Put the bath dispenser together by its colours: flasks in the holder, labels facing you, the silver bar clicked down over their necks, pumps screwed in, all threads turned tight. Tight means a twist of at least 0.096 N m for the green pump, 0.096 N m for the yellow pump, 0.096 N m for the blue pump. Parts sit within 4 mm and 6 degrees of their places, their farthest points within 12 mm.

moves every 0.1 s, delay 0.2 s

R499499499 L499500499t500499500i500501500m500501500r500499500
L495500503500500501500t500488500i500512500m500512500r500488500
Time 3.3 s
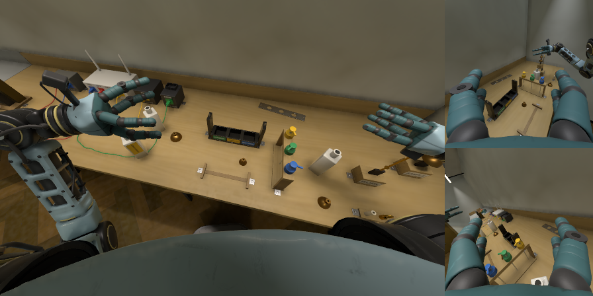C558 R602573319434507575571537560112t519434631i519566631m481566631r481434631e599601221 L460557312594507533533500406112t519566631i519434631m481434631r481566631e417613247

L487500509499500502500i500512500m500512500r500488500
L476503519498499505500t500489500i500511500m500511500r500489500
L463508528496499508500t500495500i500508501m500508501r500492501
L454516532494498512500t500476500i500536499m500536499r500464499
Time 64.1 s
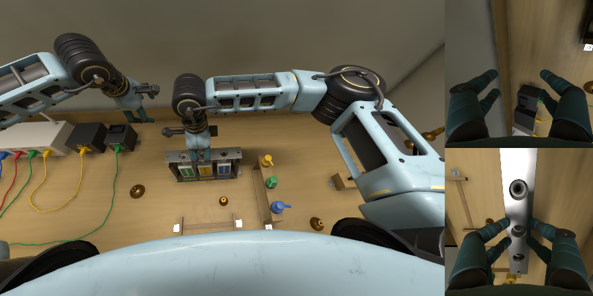C558 R483606311500600500493500600025t519479630i519521630m481520630r481479630e560550310 L436588344498591542506543410066t519541631i519458631m481458631r481541631e382547268

R502503499
R502502499
R501501499
R500502499
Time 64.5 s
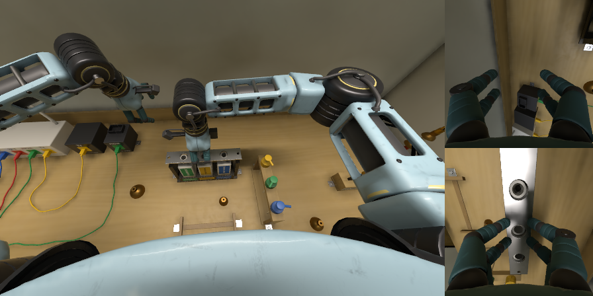C558 R483608311500600501493499600025t519479630i519521630m481520630r481479630e560551310 L436588344498591542506543410066t519541631i519458631m481458631r481541631e382547268

hold
R501502498
hold
R501503498
R501504499
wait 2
R501501499
R501498499
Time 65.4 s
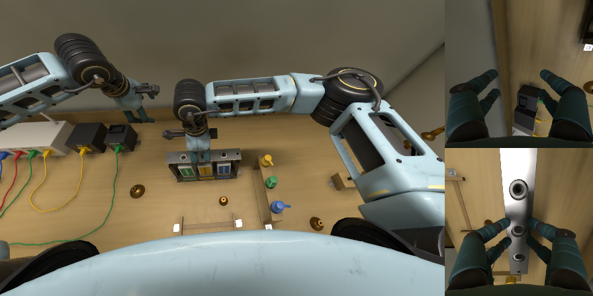C558 R483608311500600501493499600025t519479630i519521630m481521630r481479630e560551310 L436588344498590543506543410066t519541631i519458631m481458631r481541631e382547268

hold
hold
R501499499
R501501499
hold
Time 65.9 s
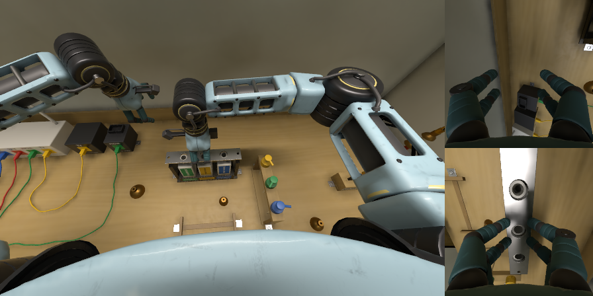C558 R483608311500600501493499600025t519479630i519521630m481520630r481479630e560551310 L436588344498591542506542410066t519541631i519458631m481458631r481541631e382547268

R500501499
R500501498
hold
R502500497
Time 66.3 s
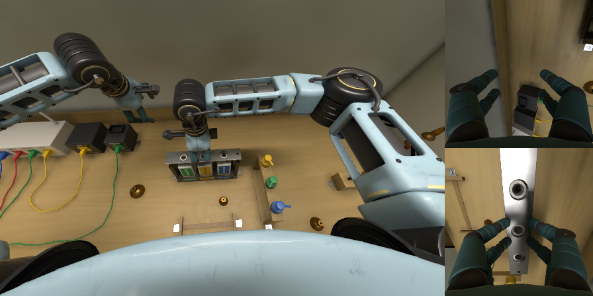C558 R483608311500600501493499600025t519479630i519521630m481520630r481479630e560551310 L436588344498590543506543410066t519541631i519458631m481458631r481541631e382547268

R503500498
R502501499
R501501500
hold
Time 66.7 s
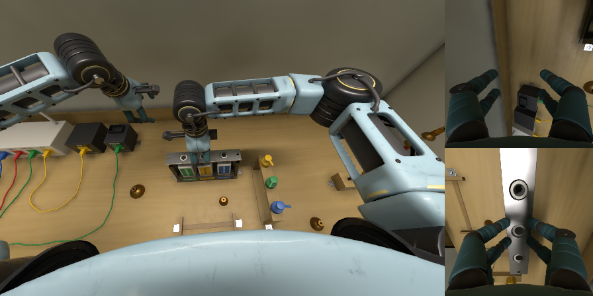C558 R483609311500600501493499600025t519479630i519521630m481520630r481479630e560551310 L436588343498591542506543410066t519541631i519458631m481458631r481541631e382547268

hold
R501500499
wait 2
R501501499
R502503499500501500500
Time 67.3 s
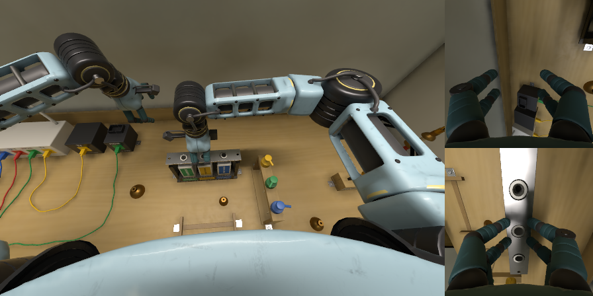C558 R483609311500600501493499600025t519479630i519521630m481520630r481479630e560552310 L436588344498591542506543410066t519541631i519458631m481458631r481541631e382547268

R502505499
R502507499
R501508499
R501509499
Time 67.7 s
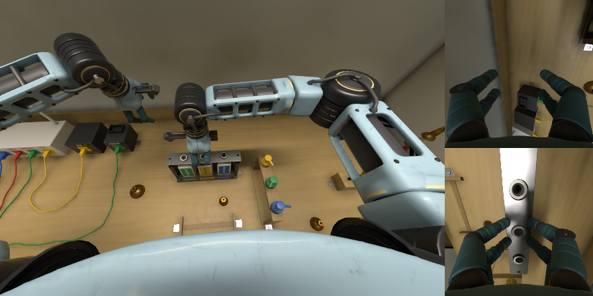C558 R483611311500600501493499600025t519479630i519521630m481520630r481479630e560552310 L436588344498591542506543410066t519541631i519458631m481458631r481541631e382547268

R501509499
R501509499
R501508499
R501511500
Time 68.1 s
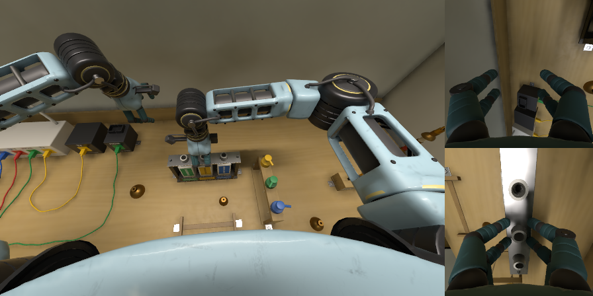C558 R483614311500600501493499600025t519479630i519521630m481521630r481479630e560553310 L436588344498591543506543410066t519541631i519458631m481458631r481541631e382547268

R501513500
R501514500
R502514500
R502513500
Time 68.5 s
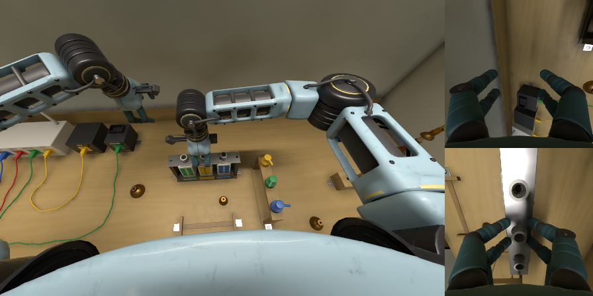C558 R483614312500600501493499600025t519480630i519521630m481521630r481479630e559554311 L436588344498590543506543410066t519541631i519458631m481458631r481541631e382547269

R502510500
R502507500
R502504500
R502500500
R502498500
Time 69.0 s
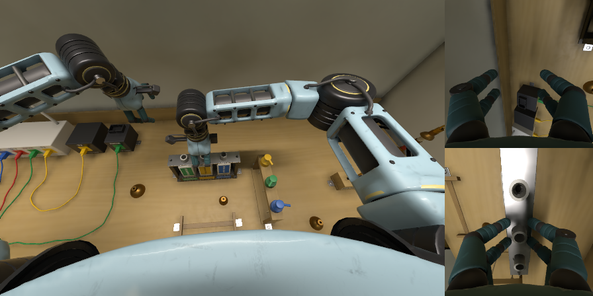C558 R483614312500600501493499600025t519480630i519521630m481521630r481480630e559554311 L436588344498590543506543410066t519541631i519458631m481458631r481541631e382547269

R502497500
hold
hold
R502498499
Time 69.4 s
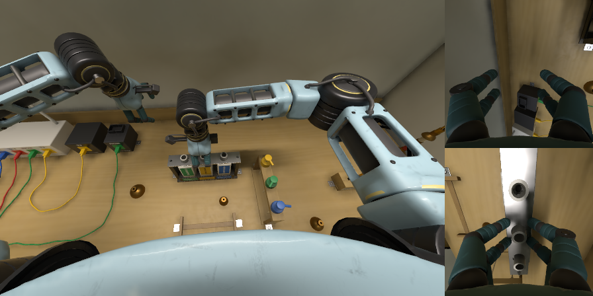C558 R483614311500600501493499600025t519479630i519521630m481521630r481479630e560554310 L436588344498591542506542410066t519541631i519458631m481458631r481541631e382547268

R502499500t500509497i500485494m500485494r500515494
Rt500499500i500498499m500498499r500502499
R502497500t500492501i500508501m500508501r500492501
R502489499t500490501i500510501m500510501r500490501
R501478499501500501500i500510501m500510501
R501463498505500506500i500505500r500495500
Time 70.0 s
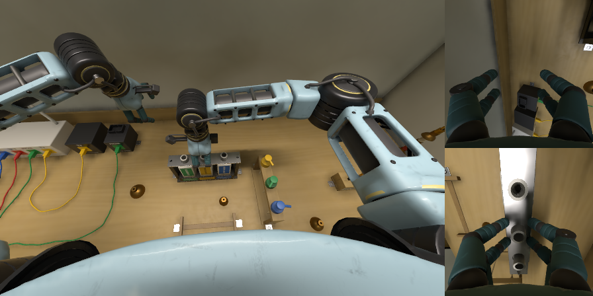C558 R483613311500600501493499600032t519475630i519523630m481523630r481476630e560554310 L436588344498590543506543410066t519541631i519458631m481458631r481541631e382547268

R502453498511500512500t500499500i500502500m500502500
R503449497517500518500
R504452497520500521500
R503461497518500520500
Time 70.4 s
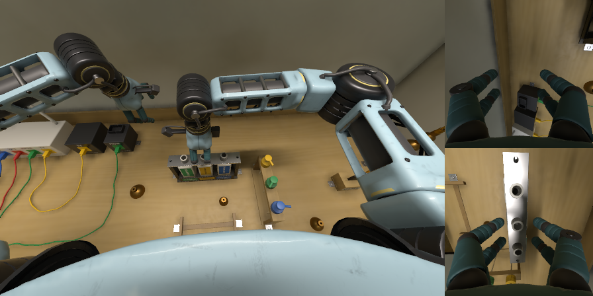C558 R483601311492599508494491599044t519470631i519530631m481530631r481470631e563549310 L436588343498591542506542410066t519541631i519458631m481458631r481541631e382547268

R502472497514499516500r500501500
R501484498508499510500
hold
hold
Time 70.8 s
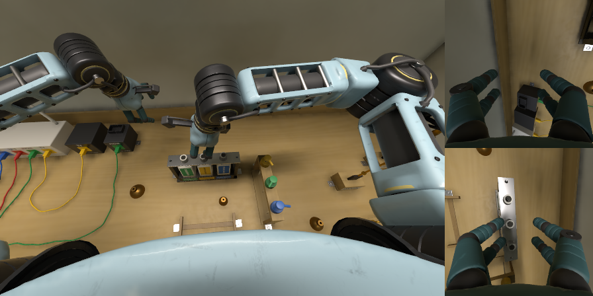C558 R483589311471592527498471596044t519470631i519530631m481530631r481470631e573544308 L436588344498590543506543410066t519541631i519458631m481458631r481541631e381547268

R501499499
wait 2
B498502500
B491507500
B480515500
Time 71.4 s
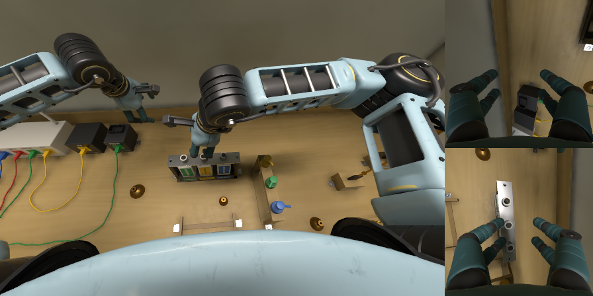C558 R483588311469591529498469595044t519470631i519530631m481530631r481470631e575544308 L436588344498591542506543410066t519541631i519458631m481458631r481541631e382547268

B470524501
B461531501
B455536501
B450539501
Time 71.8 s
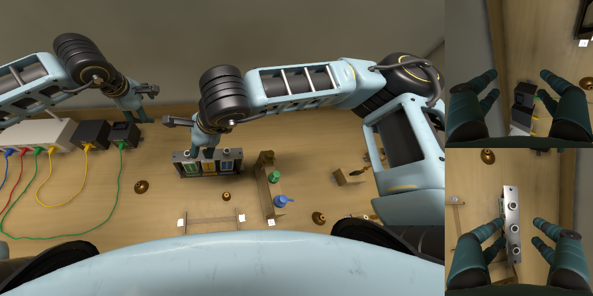C558 R483588310468591528498470595044t519470631i519530631m481530631r481470631e574544306 L435588342498591542506542410066t519541631i519458631m481458631r481541631e380547266

B448540501
B448540501
B452538501
B457535501
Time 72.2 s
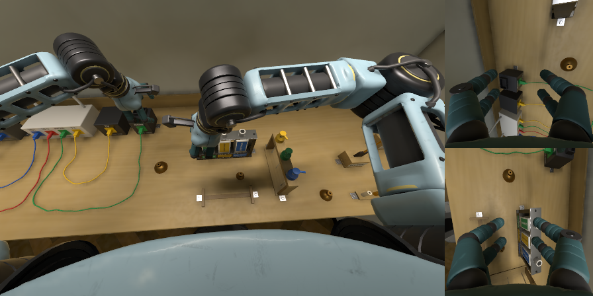C558 R483588311469591529498469595044t519470631i519530631m481530631r481470631e574544305 L436588343498590543506543410066t519541631i519458631m481458631r481541631e380547265

B464529501
B472522501
B482514500
B492506500
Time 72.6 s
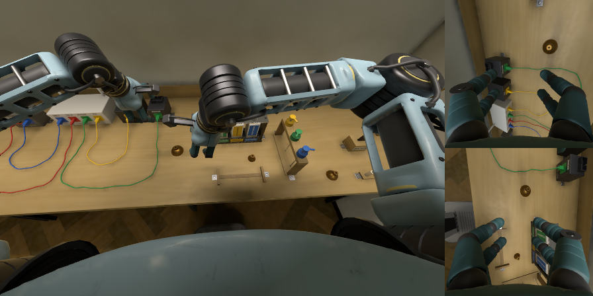C558 R484588311469591529498469595044t519470631i519530631m481530631r481470631e576544309 L436588344498590543506543410066t519541631i519458631m481458631r481541631e383547269

hold
hold
hold
hold
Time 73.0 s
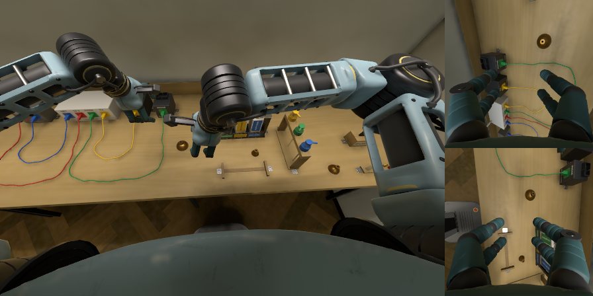C558 R484588312469591529498469595044t519470631i519530631m481530631r481470631e576544309 L436588344498590543506543410066t519541631i519458631m481458631r481541631e383547269

hold
hold
hold
hold
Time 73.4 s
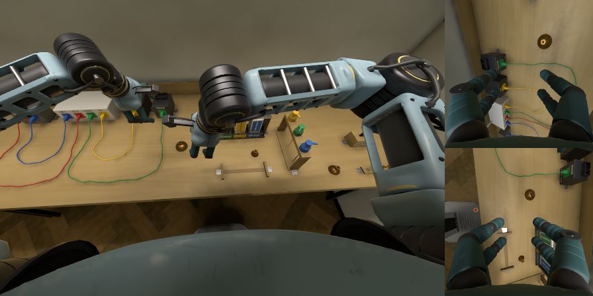C558 R483588311469591528498469595044t519470631i519530631m481530631r481470631e575544308 L436588343498591542506542410066t519541631i519458631m481458631r481541631e382547268

R510500502498504501500t500498500i500502500m500502500r500498500
R521500505496509501500
R536501511492517503500
R549502515489524503500
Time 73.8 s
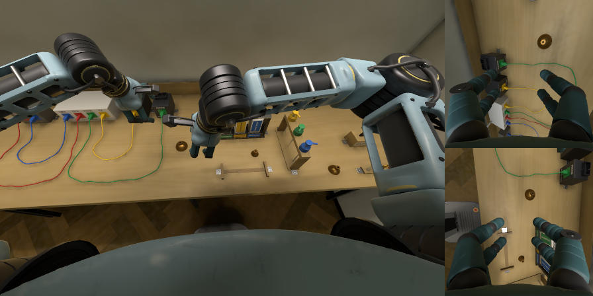C558 R483588311469591528498469595044t519469631i519530631m481530631r481470631e576544308 L436588344498591542506542410066t519541631i519458631m481458631r481541631e382547268

R556503519487530504500
R559504519486533504500
R558505519486535503500
R556506518486536503500
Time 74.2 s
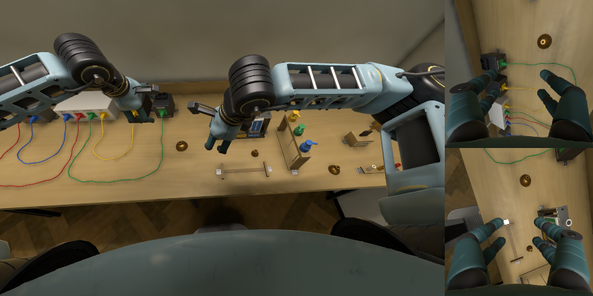C558 R497588316472593525523481595048t519468631i519532631m481532631r481469631e589547303 L436588344498590543506543410066t519541631i519458631m481458631r481541631e382547268

R554505518486537502500
R552506518487537502500
R551506518488537501500
R551506517488537500500
